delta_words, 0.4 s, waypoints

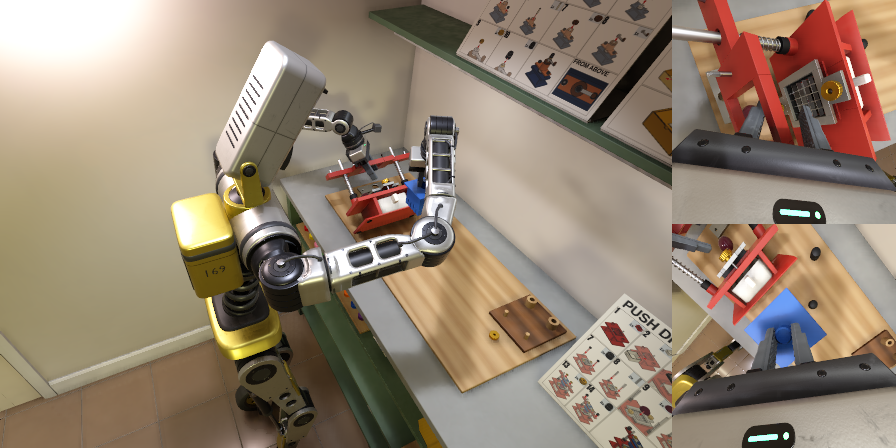R 249 671 931, 3 95 31, 99 0 -11, 21. L 130 802 1174, 52 85 -6, -10 0 -100, 45. Base. Camera 987, 0 66 75, 100 0 0

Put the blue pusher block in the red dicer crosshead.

R right 43 down 10 near 110 tipaway 0 close 10 L right 5 up 6 near 5 ccw 6 tipleft 5 close 1 B500500500
